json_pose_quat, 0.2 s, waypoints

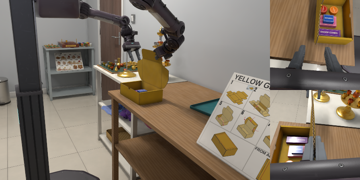R 555 -99 246, 8 85 -52, 97 5 22, 2. L 556 169 195, 2 -64 -77, -100 -4 0, 40. Base. Camera -169 -1249 456, 44 85 -28, 89 -45 2
{"right": {"position": [0.555, -0.099, 0.246], "rotation": [0.282, -0.562, -0.666, -0.402], "gripper": 0.002}, "left": {"position": [0.556, 0.169, 0.195], "rotation": [0.239, 0.677, -0.651, 0.246], "gripper": 0.040}, "base": [0.000, 0.000, 0.000]}

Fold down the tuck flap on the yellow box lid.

{"right": {"position": [0.549, -0.100, 0.243], "rotation": [0.226, -0.529, -0.683, -0.450], "gripper": 0.000}, "left": {"position": [0.556, 0.169, 0.194]}}
